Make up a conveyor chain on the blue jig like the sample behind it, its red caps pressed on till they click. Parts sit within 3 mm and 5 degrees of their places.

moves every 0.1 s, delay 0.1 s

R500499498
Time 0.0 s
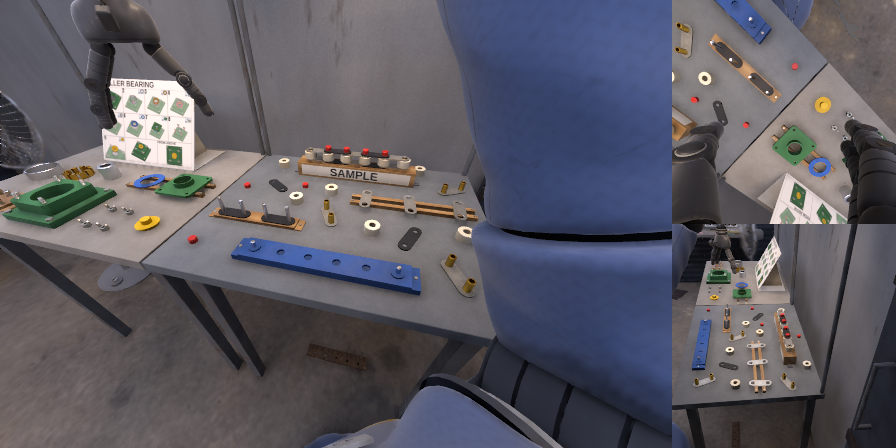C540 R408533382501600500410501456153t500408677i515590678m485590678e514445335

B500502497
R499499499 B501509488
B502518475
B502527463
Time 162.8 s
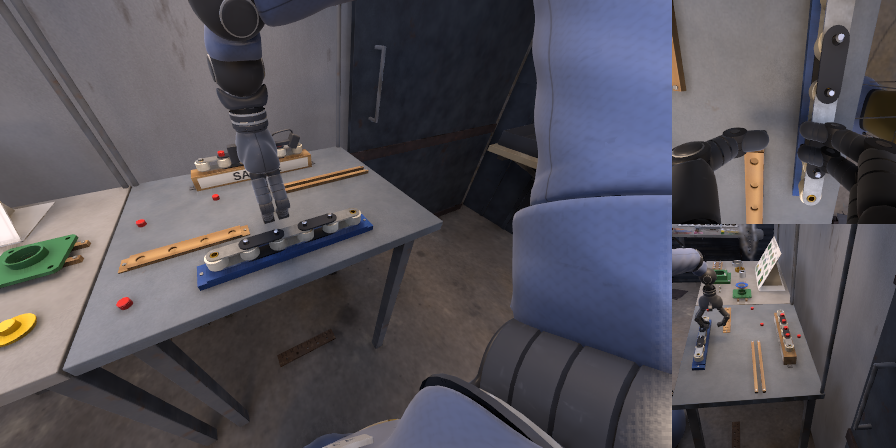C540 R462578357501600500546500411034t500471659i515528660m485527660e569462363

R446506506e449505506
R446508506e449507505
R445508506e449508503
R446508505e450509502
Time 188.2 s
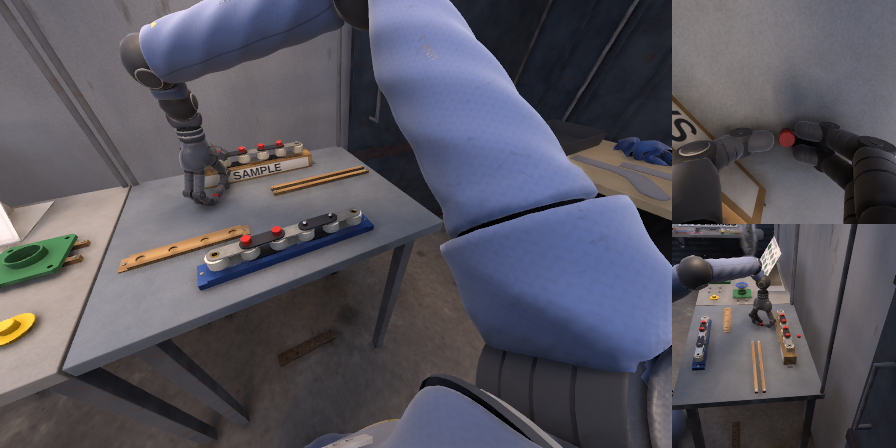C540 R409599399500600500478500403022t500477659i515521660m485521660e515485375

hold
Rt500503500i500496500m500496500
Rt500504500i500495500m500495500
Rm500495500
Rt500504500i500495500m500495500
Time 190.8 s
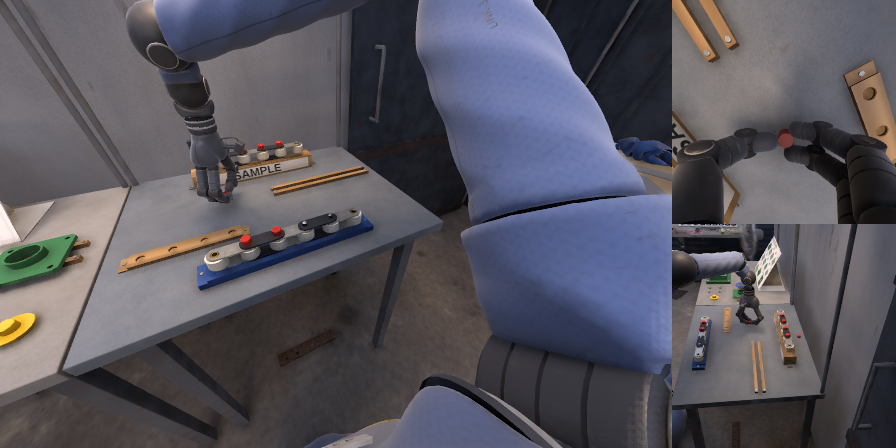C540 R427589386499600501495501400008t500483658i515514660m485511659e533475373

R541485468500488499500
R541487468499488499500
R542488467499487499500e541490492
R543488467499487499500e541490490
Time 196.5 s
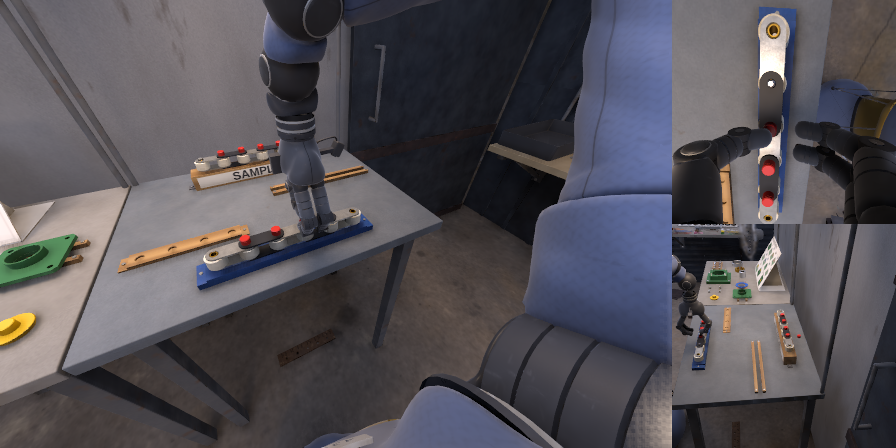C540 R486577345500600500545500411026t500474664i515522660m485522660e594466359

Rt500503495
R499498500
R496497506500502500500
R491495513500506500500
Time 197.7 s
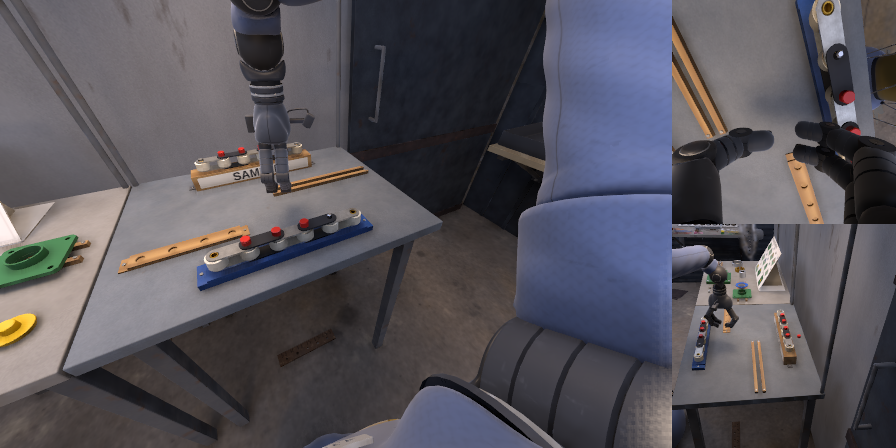C540 R468570375499600499508499400023t500477659i515522660m485522660e578465364

R471492545502518501500
R470493544502518501500e465497502
R470494545502519501500e461491496
R471494545502518501500e462498501
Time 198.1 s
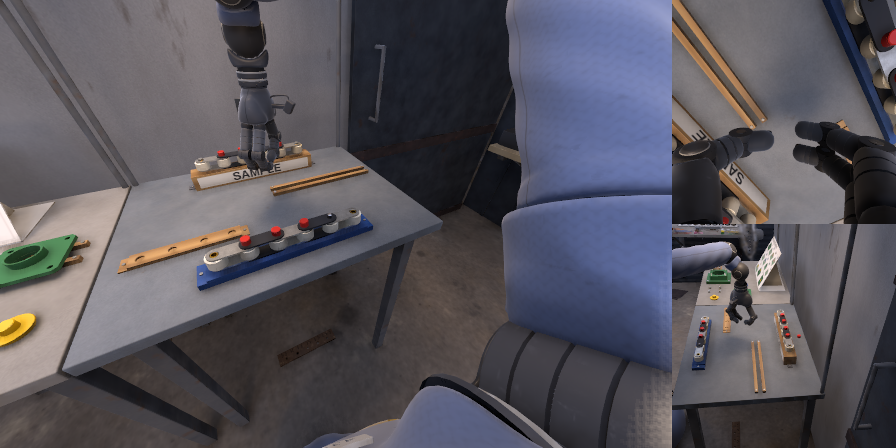C540 R455568395498600499480499402023t500477659i515522660m485522660e564465366

R472496545502518501500e462508508
R472498545501518501500e460512510
R471499545501518501500e458514509
R470500546502518501500
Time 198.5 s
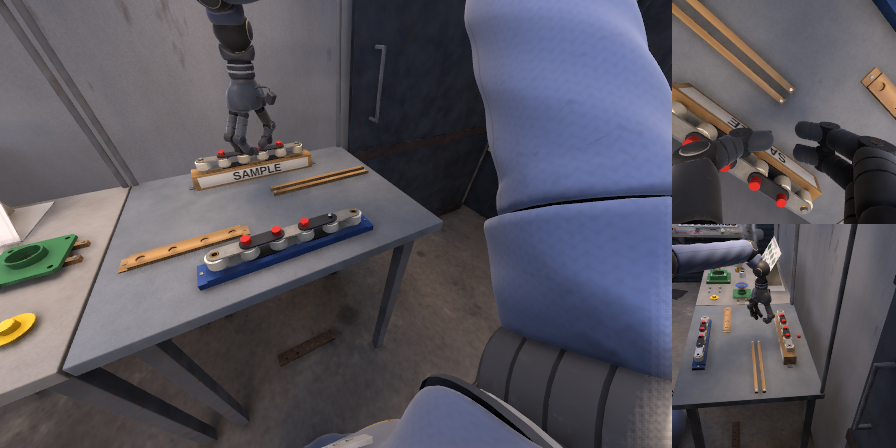C540 R443566415497600500454499411023t500477659i515522660m485522660e546466368

R470502545502518500500
R471504545502518500500
R471508545502518501500
R472513544502518501500
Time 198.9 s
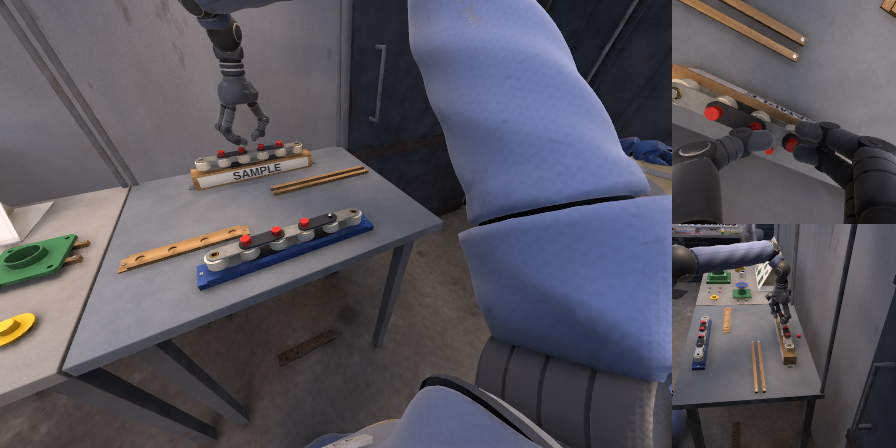C540 R430567435497600501432499426023t500477659i515522660m485522660e525474370

R475522539502516500500e449534505
R478531532502513500500
R487537519502508500500
R495540507
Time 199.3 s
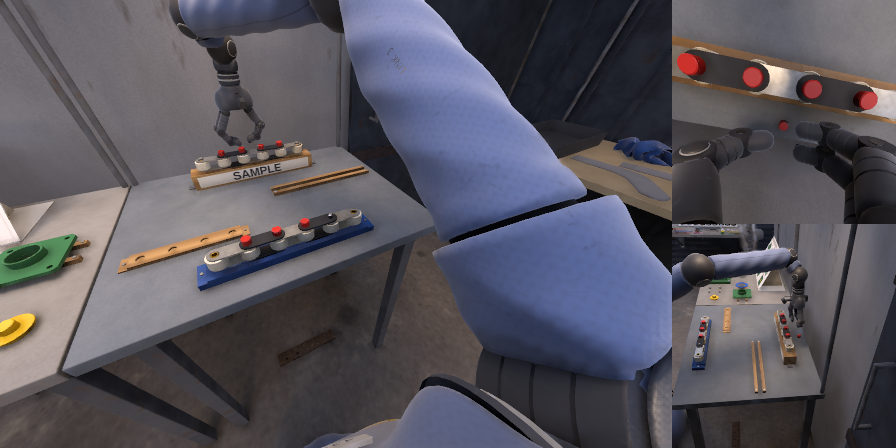C540 R420577453497600503417499444023t500477659i515522660m485522660e504488373

R500531501
R500520499
R499509498
R499503498
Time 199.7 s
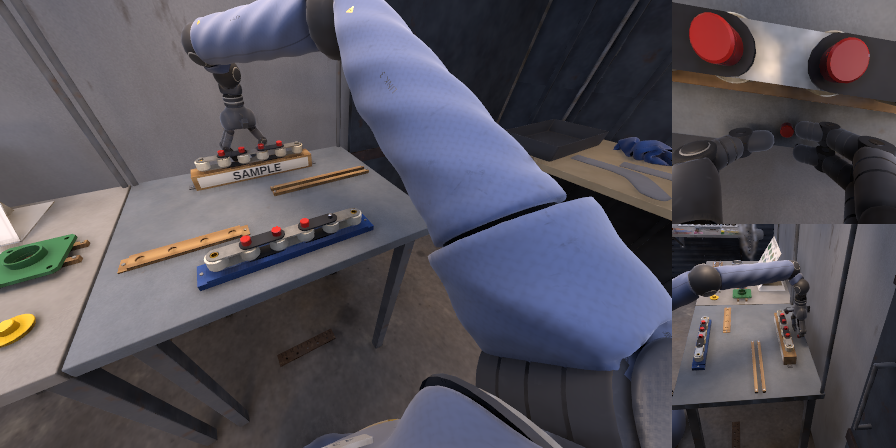C540 R418591455497600504415500447023t500477659i515522660m485522660e505496377

hold
hold
hold
hold
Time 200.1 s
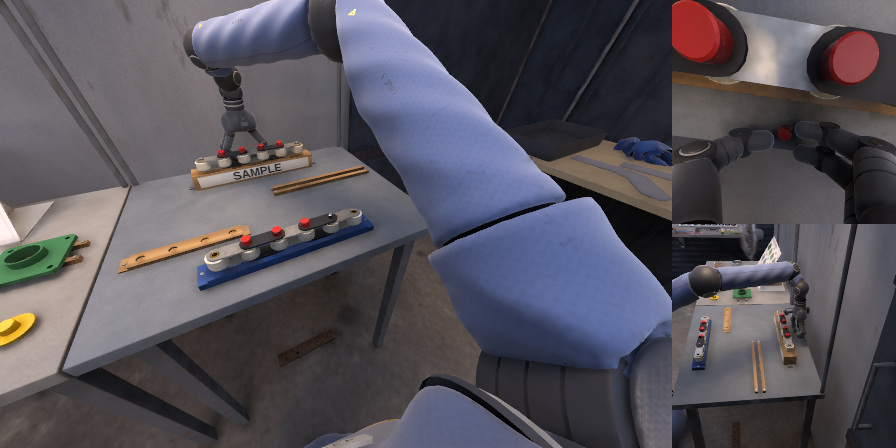C540 R418592455497600504415500447023t500477659i515522660m485522660e506496378

R499505501503501501500
R497512503505501503500
R498513502
R499510500
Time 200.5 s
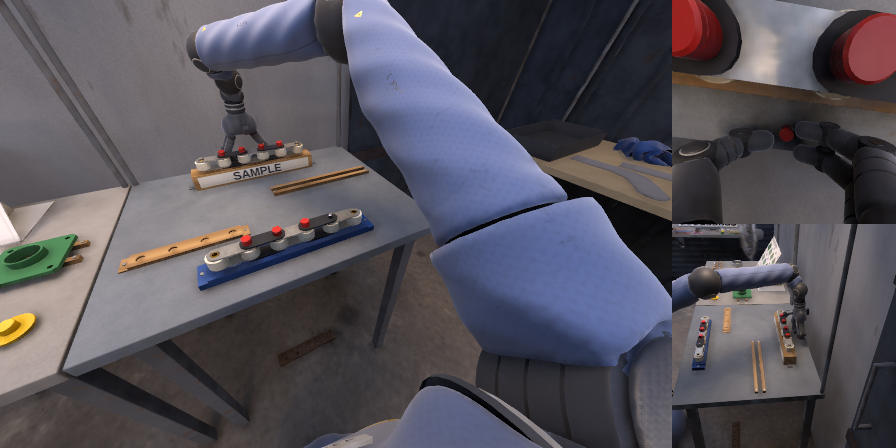C540 R418595456495600508415500447023t500477659i515522660m485522660e509497380

R499505498501500500500
hold
hold
hold
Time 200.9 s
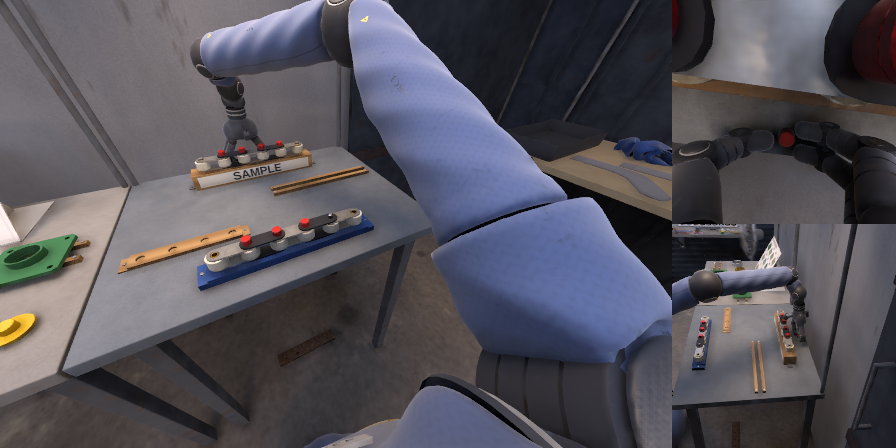C540 R417598456495599509415500447023t500477659i515521660m485522660e511498381

Rt500504500i500496500m500496500
Ri500495500m500495500
Rt500504500i500495500m500495500
Rt500504500i500495500m500495500
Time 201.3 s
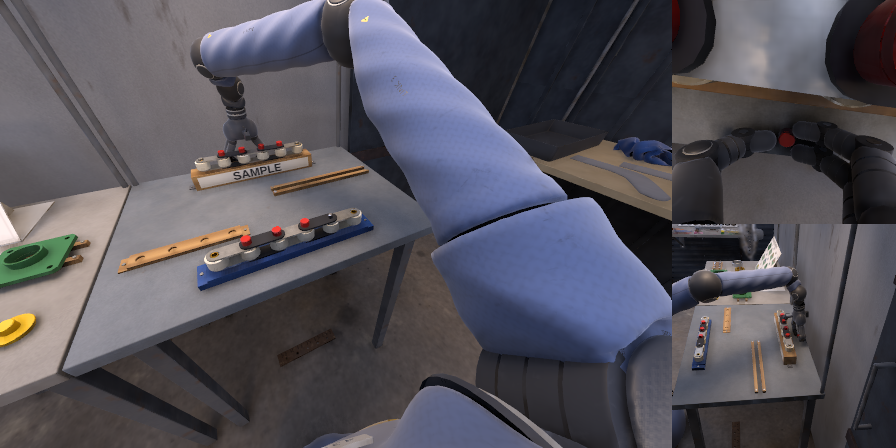C540 R417598456495599509415500447016t500480659i515518660m485519660e511498381

Ri500495500m500495500
Rt500503500i500495500m500495500
Rt500498499i500501500m500495500
Rt500500499i500499500m500499500
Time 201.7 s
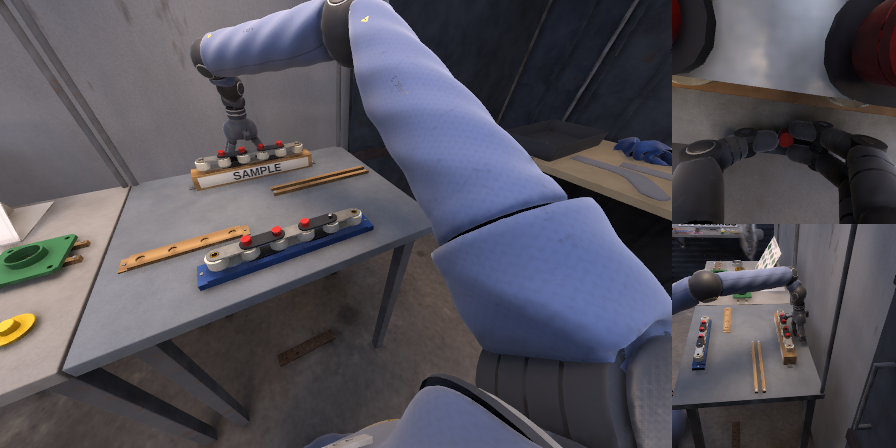C540 R417598456495599509415500447010t500482660i515515661m485514661e511498381

Rt500503498i500498499m500499499
hold
Ri500497499
Rm500498499
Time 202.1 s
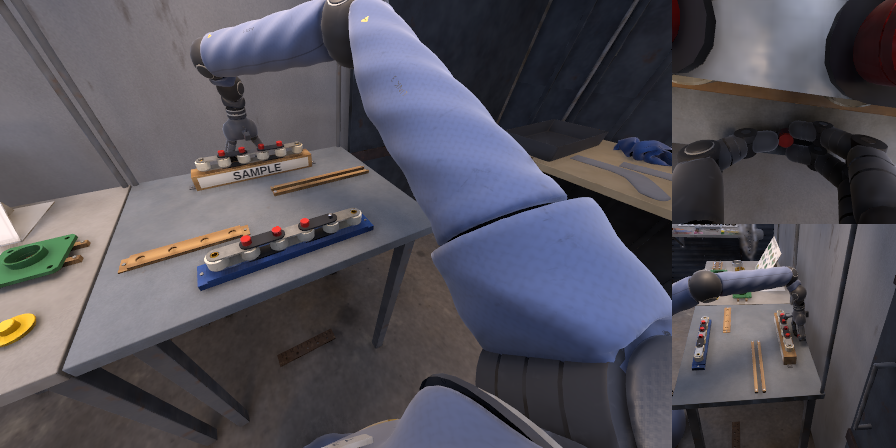C540 R417598456495599509415500447009t500482658i515515660m485513660e511498381

hold
hold
R500491499
R500482499
R499468498
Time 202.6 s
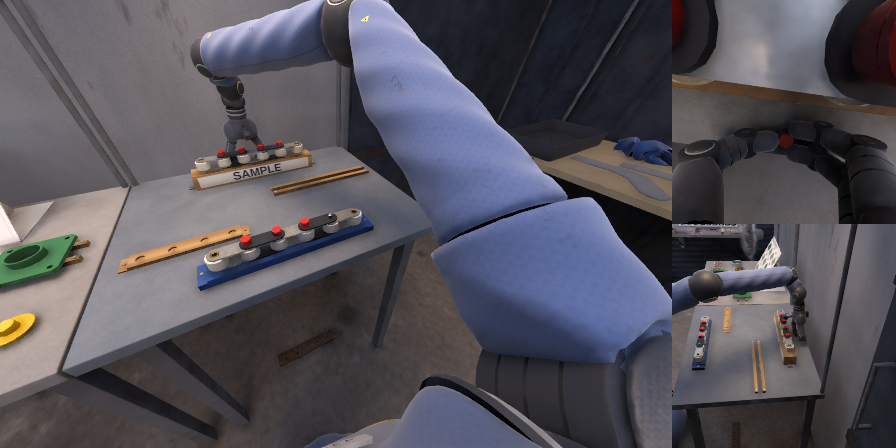C540 R417597456495599509415500447009t500482658i515515660m485513660e511498381

R500458497500499500500e490483487
R505451491500497500500e498475485
R512451482500493500500
R521461471500488500500
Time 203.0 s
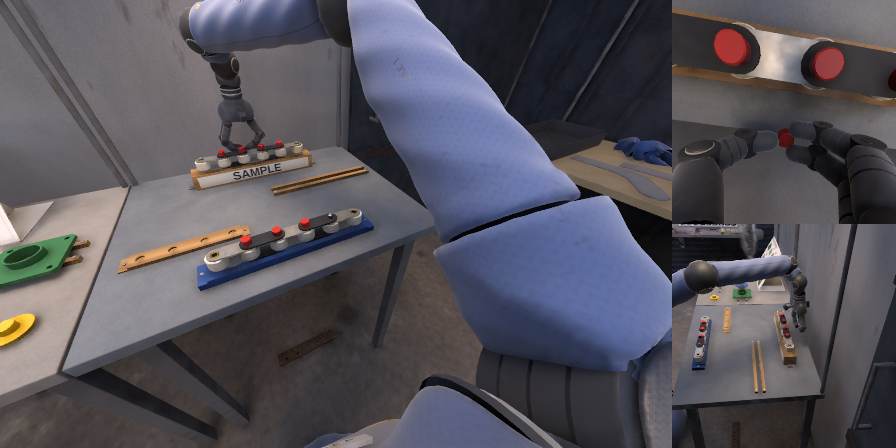C540 R418581455494599509416500446009t500482658i515514660m485513660e511489376

R528472463500485500500
R532483458500483499500
R532490455499482499500t500503499i500497498m500497498e551480495
R532495454499481499500i500496498e550484495
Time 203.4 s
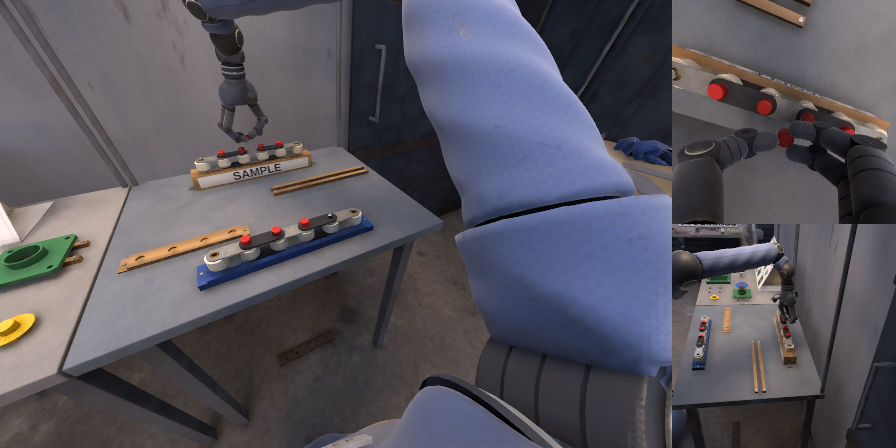C540 R429568440492599509429501429009t500482658i515514660m485513660e530476373

R533497453499481500500e550488495
R533500453499481500500
R533502454499481499500m500498499
R532504455498481499500e542497495
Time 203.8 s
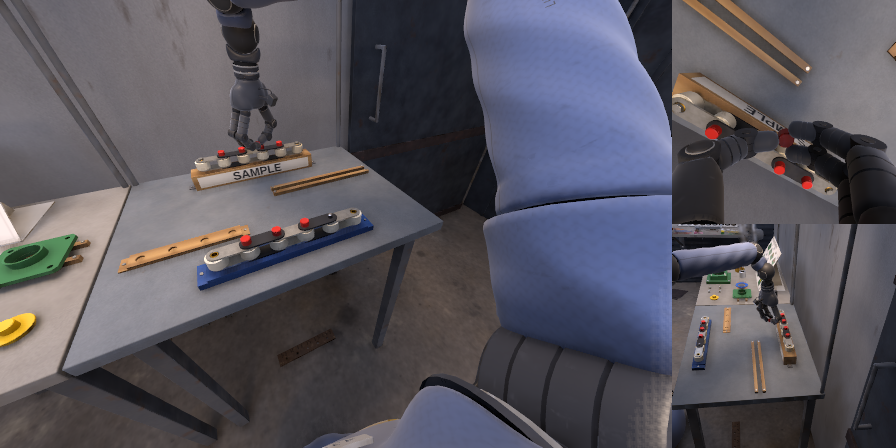C540 R444567421490599507452501412009t500483659i515514660m485513660e554469370

R532505454498481499500e542498494
R533505454499481500500e542499493
R533506455499481500500e540501493
R532507455499482499500e538503494
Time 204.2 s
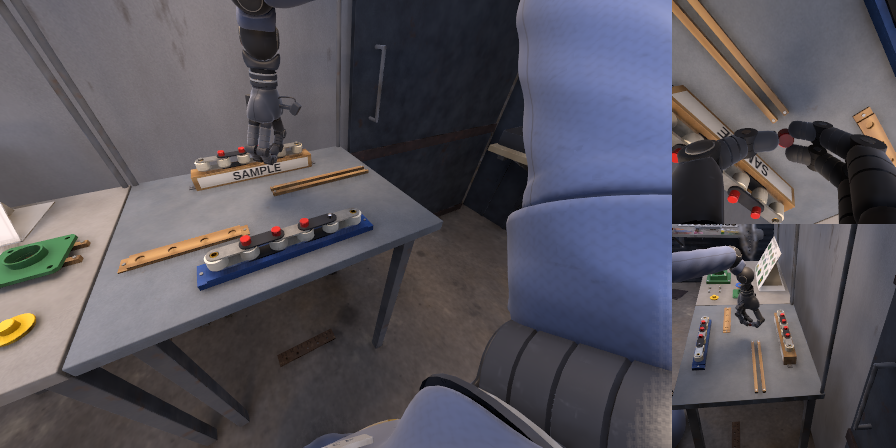C540 R458569401489599504479501402009t500483659i515514660m485513660e573467366

R532508454499482499500e537505493
R532509454499481499500e537505492
R532508455499481499500e536506492
R532508455499481499500e535507492
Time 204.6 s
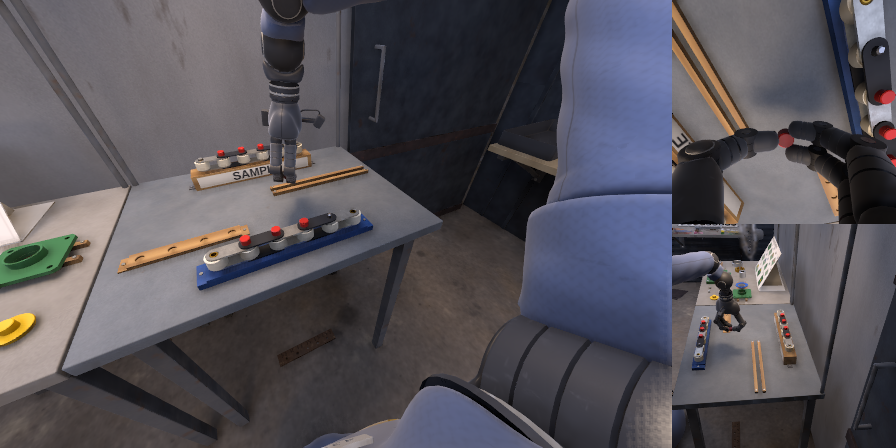C540 R472573382489599501507501400009t500483659i515514660m485513660e590467362

R532508456499482499500e534508492
R530508458499483499500e532508492
R526507463499484500500e528508492
R519506471498488499500e521507495
